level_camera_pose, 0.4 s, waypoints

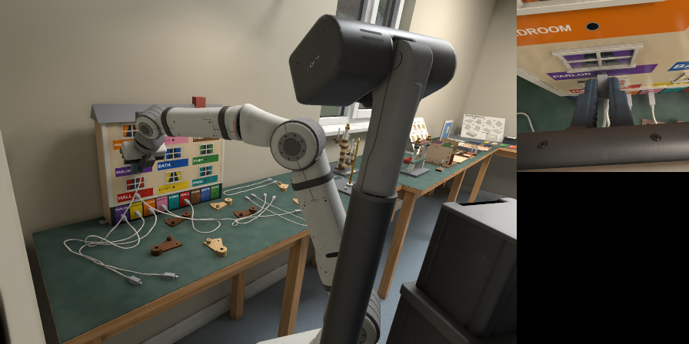R -347 298 814, -44 76 49, 74 0 67, 11. Base. Camera 1246, 3 32 95, 100 -9 0
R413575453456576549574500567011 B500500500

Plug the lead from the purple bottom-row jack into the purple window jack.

R412574455455575549574500567000
